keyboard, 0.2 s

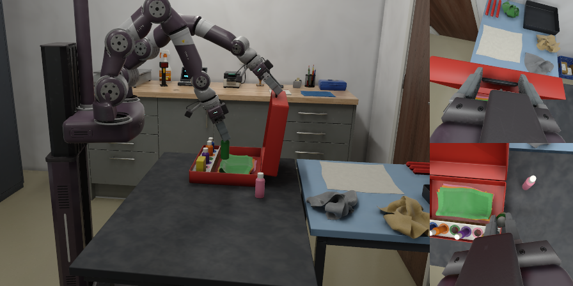R 44 390 1448, 41 91 6, 15 0 -99, 20. L 250 239 1607, 69 72 -9, -13 0 -99, 80. Base. Camera 586, 0 28 96, 100 -1 0

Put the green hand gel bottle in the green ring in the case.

R> a3 f3 w36 q5 x4 L> d9 f2 l1 x6
